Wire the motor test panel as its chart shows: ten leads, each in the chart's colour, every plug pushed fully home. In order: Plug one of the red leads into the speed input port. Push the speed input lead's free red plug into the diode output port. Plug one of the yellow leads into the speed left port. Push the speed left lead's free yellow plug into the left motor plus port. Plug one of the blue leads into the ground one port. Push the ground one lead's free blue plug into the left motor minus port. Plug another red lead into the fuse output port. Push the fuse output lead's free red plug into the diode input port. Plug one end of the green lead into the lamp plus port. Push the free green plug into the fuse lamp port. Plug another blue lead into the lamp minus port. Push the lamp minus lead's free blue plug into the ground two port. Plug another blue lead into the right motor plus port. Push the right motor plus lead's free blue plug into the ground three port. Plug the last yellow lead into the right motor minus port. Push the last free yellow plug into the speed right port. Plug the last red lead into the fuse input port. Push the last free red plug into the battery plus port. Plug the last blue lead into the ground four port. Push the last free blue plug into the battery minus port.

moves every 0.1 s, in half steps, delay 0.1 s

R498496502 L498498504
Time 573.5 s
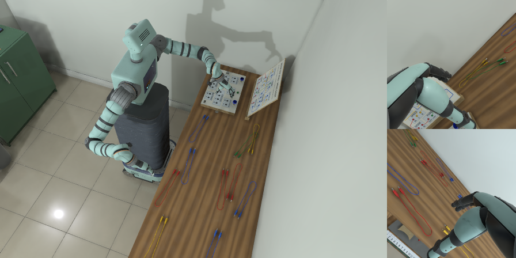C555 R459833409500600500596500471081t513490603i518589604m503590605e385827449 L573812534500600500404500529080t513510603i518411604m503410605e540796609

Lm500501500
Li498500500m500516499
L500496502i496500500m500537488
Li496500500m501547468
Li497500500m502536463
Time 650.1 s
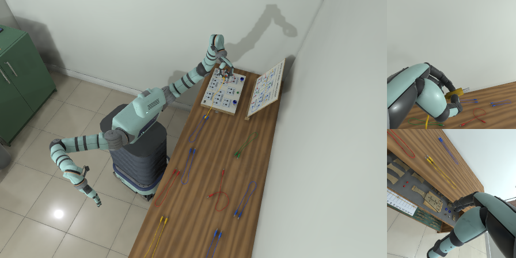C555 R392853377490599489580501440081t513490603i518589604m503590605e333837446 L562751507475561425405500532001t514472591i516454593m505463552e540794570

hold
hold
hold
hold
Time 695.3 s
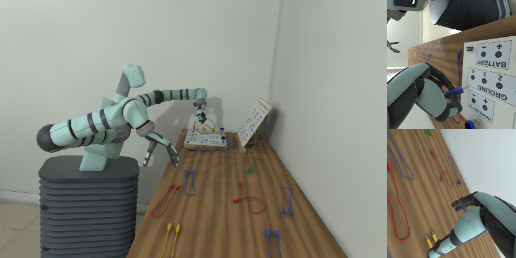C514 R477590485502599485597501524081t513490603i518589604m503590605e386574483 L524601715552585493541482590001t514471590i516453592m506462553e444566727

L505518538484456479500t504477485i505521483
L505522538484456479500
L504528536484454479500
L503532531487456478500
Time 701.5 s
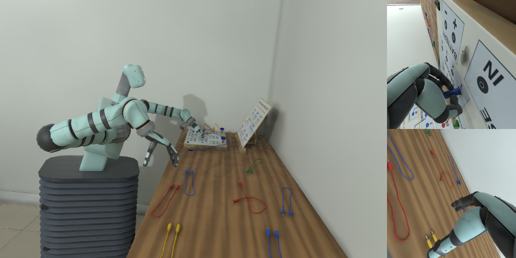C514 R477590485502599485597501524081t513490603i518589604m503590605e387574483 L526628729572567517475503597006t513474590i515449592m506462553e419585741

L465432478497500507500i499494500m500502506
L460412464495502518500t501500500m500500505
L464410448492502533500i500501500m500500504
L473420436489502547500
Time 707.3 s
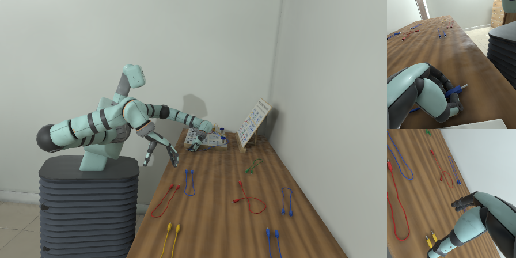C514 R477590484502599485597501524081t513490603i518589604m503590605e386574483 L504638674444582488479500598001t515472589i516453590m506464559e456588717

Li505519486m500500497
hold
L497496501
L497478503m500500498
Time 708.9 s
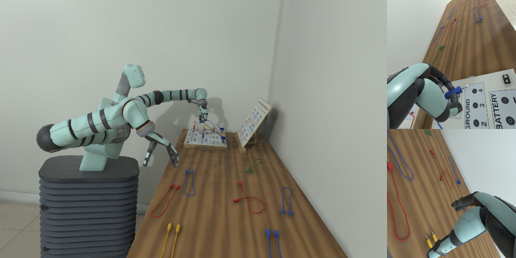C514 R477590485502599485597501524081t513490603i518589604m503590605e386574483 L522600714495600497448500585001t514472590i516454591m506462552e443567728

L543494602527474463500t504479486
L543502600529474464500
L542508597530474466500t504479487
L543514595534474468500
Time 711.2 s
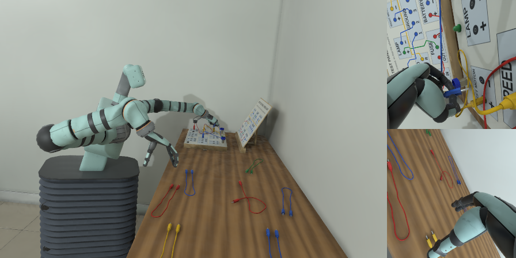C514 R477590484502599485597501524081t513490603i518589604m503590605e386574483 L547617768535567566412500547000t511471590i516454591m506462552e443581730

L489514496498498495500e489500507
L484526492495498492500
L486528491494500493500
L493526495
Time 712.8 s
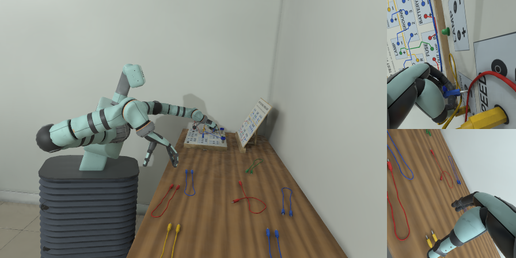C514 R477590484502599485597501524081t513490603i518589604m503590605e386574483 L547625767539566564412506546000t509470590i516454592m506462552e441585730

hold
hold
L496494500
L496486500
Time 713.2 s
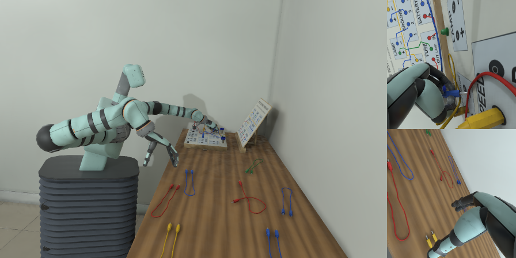C514 R477590484502599485597501524081t513490603i518589604m503590605e386574483 L547626767538567564412506546000t508470590i516455592m506462552e441585730

L496476500t510478486i505520484
L496472499t509482490i503517488
L497480497t509486493i503513491m500500499
Lt508488494i502512492
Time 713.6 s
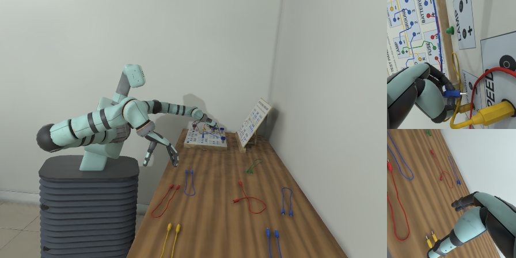C514 R477590485502599485597501524081t513490603i518589604m503590605e386574483 L547622768538567564412506546000t508470590i516455592m506462552e440583731

hold
Lm500500501
hold
hold
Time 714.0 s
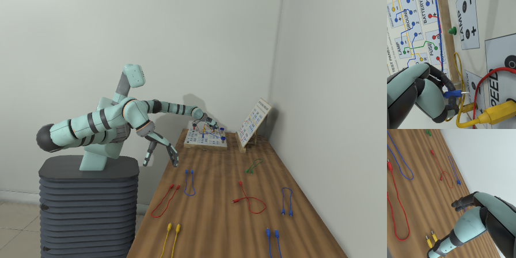C514 R477590485502599485597501524081t513490603i518589604m503590605e386574483 L547621767538567564412506546000t509472591i516455592m506462551e440583731

hold
L499496497
hold
hold
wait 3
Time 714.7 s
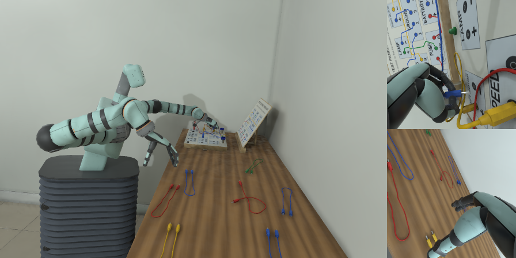C514 R477590485502599485597501524081t513490603i518589604m503590605e386574483 L547621767538567564412506546001t509472591i516455592m506462552e440582731

hold
hold
hold
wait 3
L489492494486500503500
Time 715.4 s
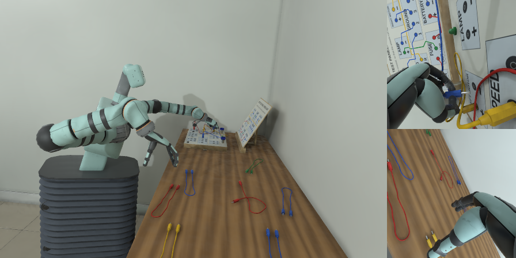C514 R477590485502599485597501524081t513490603i518589604m503590605e386574483 L547621767538567564412506546001t509472591i516455592m506462552e440582731

L485488490476500506500
L486498491481500504500
L491510495491500501500
L498512499496500500500
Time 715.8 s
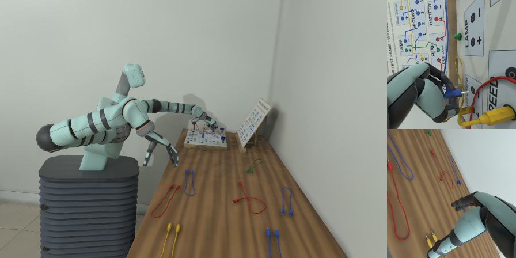C514 R477590485502599485597501524081t513490603i518589604m503590605e386574483 L545621765536575555411510545001t510472591i516455592m506462552e440582731

L502508501
L504506501
L506504502
L507504503
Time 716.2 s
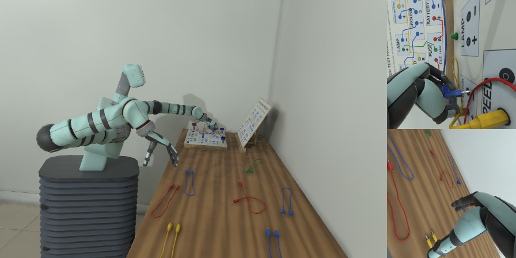C514 R477590485502599485597501524081t513490603i518589604m503590605e386574483 L546624766536576554411510545001t510472591i516455592m506462552e441584730

L507504505
L504504501
L496504499
L494504498
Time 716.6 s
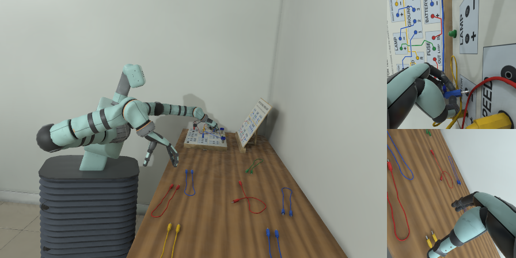C514 R477590485502599485597501524081t513490603i518589604m503590605e386574483 L547625766536576554411510545001t510472591i516455592m506462552e444586728

L494504500t506484492i502514491
L496504500t507482490i503516489
Lt507480489i503518487
Lt508478487i504519485
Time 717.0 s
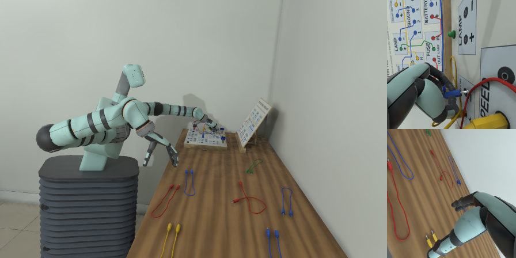C514 R477590484502599485597501524081t513490603i518589604m503590605e386574483 L547626766536576554411510545000t509471591i516455592m506462552e444586729

Lt509476485i505521483
Lt509476484i505522481
hold
hold
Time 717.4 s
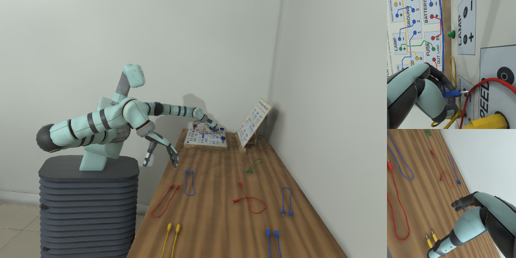C514 R477590485502599485597501524081t513490603i518589604m503590605e386574483 L547626766536576554411510545000t508470590i516455592m506462552e444586729

hold
L494504500
L493508502
L493512502
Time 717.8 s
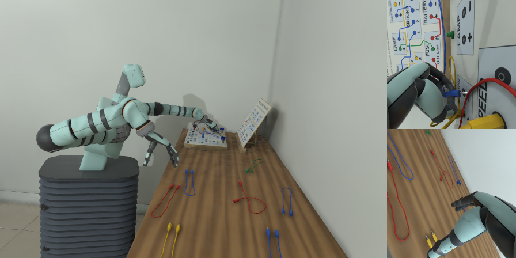C514 R477590484502599485597501524081t513490603i518589604m503590605e386574483 L547627766536576554411510545000t507470590i516455592m506462552e443586729

L495512502
L495512502
L495512502
L495510502501500498500t515480489i504518485
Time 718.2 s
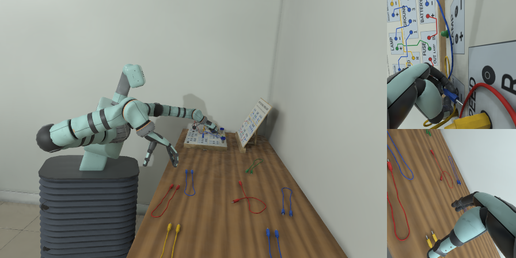C514 R477590485502599485597501524081t513490603i518589604m503590605e386574483 L546630767536576554411510545000t501467587i517460590m506462552e443588729

L495508502t515483493i503513489
Lt516480490i503512489
L500506500t518477486i503512489
L498500499t519475484
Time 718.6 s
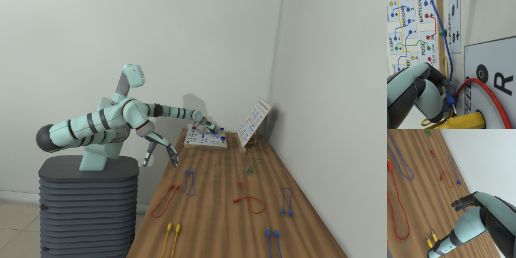C514 R477590484502599485597501524081t513490603i518589604m503590605e386574483 L546631767537575555411510545000t500466589i518469584m506462552e443589729

L496492499i502507495
Lt514483488i499500503
Lt508492495i499498505
hold
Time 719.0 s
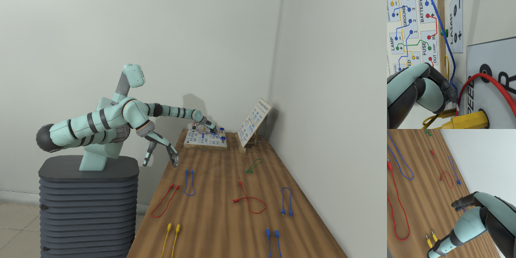C514 R477590485502599485597501524081t513490603i518589604m503590605e387574483 L546630767537575555411510545000t510451583i520477578m506462553e443588729

Lt504513508i497482513
Lt504513507i496481513m500501504
Lm500502506
Lm500501507
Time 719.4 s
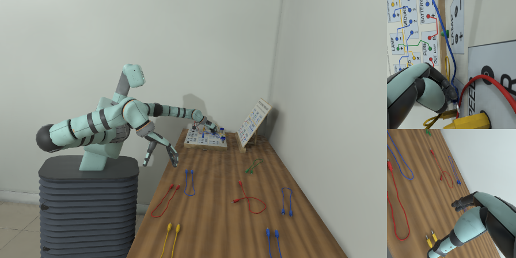C514 R477590484502599485597501524081t513490603i518589604m503590605e386573483 L546629767537575554411511545000t509453586i519473582m506463555e443588729

Lm500500505
Li497486509m500500504
L497504501
hold
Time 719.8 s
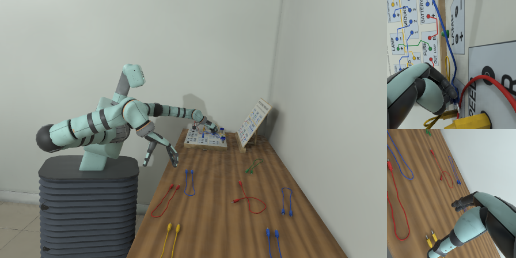C514 R477590484502599485597501524081t513490603i518589604m503590605e386573483 L546629766537575554411511545000t509454586i519472582m506464560e443588729

Lt503508504
L497498501t502511504i496483510
L497492501t504518505i496479509
L497486501t504521504i496474508
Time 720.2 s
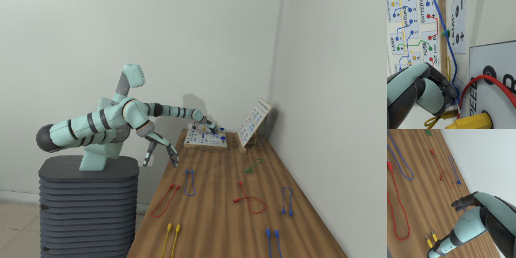C514 R477590484502599485597501524081t513490603i518589604m503590605e387574483 L546629767537575554411511545000t508460589i518465586m506464561e443588729

L496484500t503517502i497481504
L496486500t504513501i498487502
L498486499t503506499i499495500
Lt503502500i500499500
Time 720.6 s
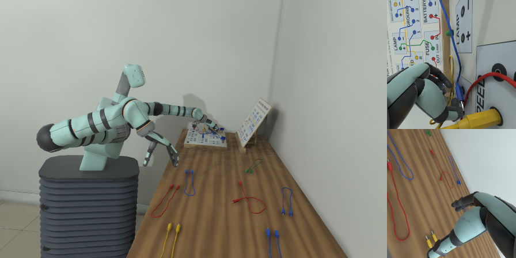C514 R477590485502599485597501524081t513490603i518589604m503590605e386574483 L546626767537576554411510545013t512479591i514442592m506464562e442586729

L496494499t501500500
hold
hold
hold
hold
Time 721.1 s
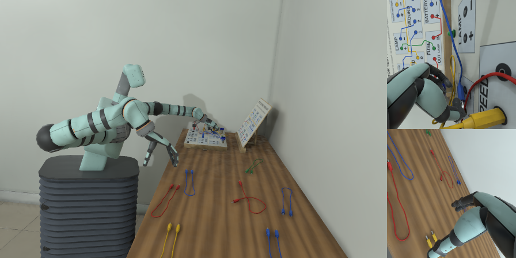C514 R477590485502599485597501524081t513490603i518589604m503590605e386574483 L546625767537575554411510545014t514480591i514442592m506464562e442586729

hold
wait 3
L496490499
L496480499
L498470495
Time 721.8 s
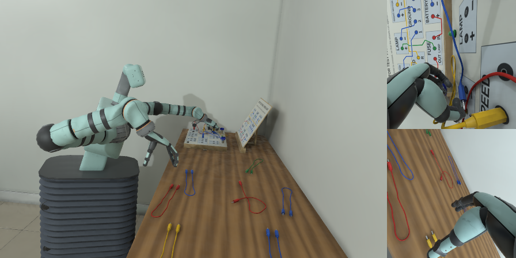C514 R477590485502599485597501524081t513490603i518589604m503590605e386574483 L546624767537575554411510545014t514479591i514442592m506464562e442585730

L497458490
L496442483
L495432479
L495452485
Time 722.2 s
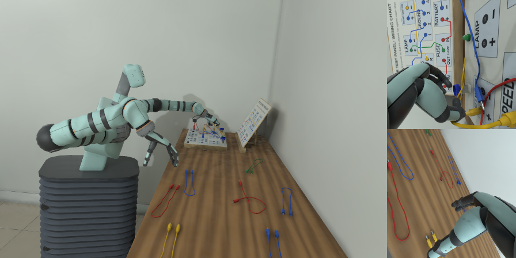C514 R477590485502599485597501524081t513490603i518589604m503590605e386574483 L546614764537575555411510545014t514480591i514442592m506464562e441580731

hold
L498496499
hold
L498494499
